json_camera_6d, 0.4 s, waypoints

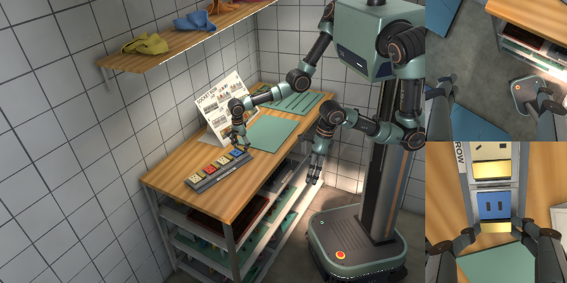R 146 29 1631, 15 81 56, -62 -36 70, 49, tips 0 -34 145, 12 33 147, -12 32 147. L 364 101 1177, -14 84 52, 23 -49 84, 126, tips 0 75 145, 12 -74 147, -12 -74 147. Base. Camera 1011, -15 -82 -56
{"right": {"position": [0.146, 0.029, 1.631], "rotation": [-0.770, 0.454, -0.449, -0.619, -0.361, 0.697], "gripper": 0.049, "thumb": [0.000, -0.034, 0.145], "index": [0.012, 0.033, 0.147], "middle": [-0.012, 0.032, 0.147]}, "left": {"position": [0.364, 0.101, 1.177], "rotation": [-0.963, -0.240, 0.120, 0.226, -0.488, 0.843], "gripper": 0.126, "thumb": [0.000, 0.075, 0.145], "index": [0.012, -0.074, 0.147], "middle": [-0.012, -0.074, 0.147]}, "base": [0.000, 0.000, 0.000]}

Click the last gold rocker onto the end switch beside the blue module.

{"right": {"position": [0.146, 0.027, 1.630], "rotation": [-0.769, 0.453, -0.450, -0.620, -0.362, 0.696], "gripper": 0.055, "thumb": [0.000, -0.038, 0.146], "index": [0.012, 0.036, 0.147], "middle": [-0.012, 0.036, 0.147]}, "left": {"position": [0.365, 0.100, 1.177], "rotation": [-0.963, -0.241, 0.119, 0.226, -0.487, 0.844], "gripper": 0.126, "thumb": [0.000, 0.075, 0.145], "index": [0.012, -0.074, 0.147], "middle": [-0.012, -0.074, 0.147]}, "base": [0.000, 0.000, 0.000]}
